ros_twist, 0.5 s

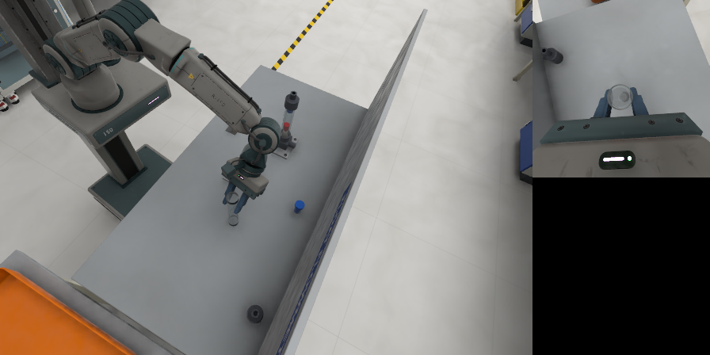R 699 -45 992, -4 -51 -86, -100 7 1, 31. Camera 912 -282 1664, -24 46 -85, 81 58 9

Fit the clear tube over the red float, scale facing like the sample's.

twist: {linear: {x: -0.053, y: 0.041, z: 0.121}, angular: {x: 0.00, y: 0.00, z: -0.91}}
gripper: {position: 0.000}
